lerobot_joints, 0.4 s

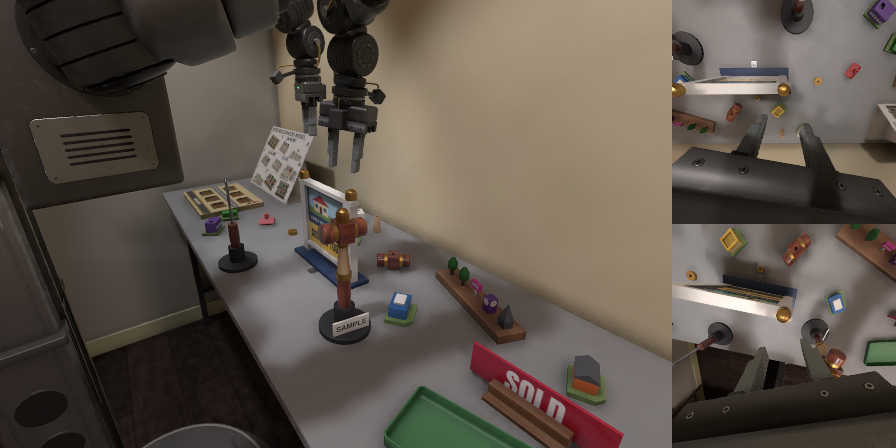R joints 108 20 -104 111 -70 15 164, 469 -107 317, -4 10 -99, 31 -94 -11, 45. L joints 123 11 -127 97 -57 29 -25, 543 133 356, 0 0 -100, 32 95 0, 46. Torso joints 814. Camera 15 -683 489, 55 74 -39, 80 -61 -3
{"right_j1.pos": 108.2, "right_j2.pos": 19.9, "right_j3.pos": -104.5, "right_j4.pos": 111.2, "right_j5.pos": -70.4, "right_j6.pos": 15.3, "right_j7.pos": 163.7, "right_grip.pos": 41, "left_j1.pos": 123.0, "left_j2.pos": 11.5, "left_j3.pos": -127.0, "left_j4.pos": 96.9, "left_j5.pos": -57.0, "left_j6.pos": 28.6, "left_j7.pos": -25.4, "left_grip.pos": 42, "t1.pos": 813.7}

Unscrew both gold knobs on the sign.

{"right_j1.pos": 107.2, "right_j2.pos": 14.4, "right_j3.pos": -108.7, "right_j4.pos": 105.3, "right_j5.pos": -70.4, "right_j6.pos": 12.8, "right_j7.pos": 164.9, "right_grip.pos": 41, "left_j1.pos": 121.0, "left_j2.pos": 12.0, "left_j3.pos": -127.6, "left_j4.pos": 99.9, "left_j5.pos": -55.2, "left_j6.pos": 24.8, "left_j7.pos": -76.0, "left_grip.pos": 42, "t1.pos": 812.4}
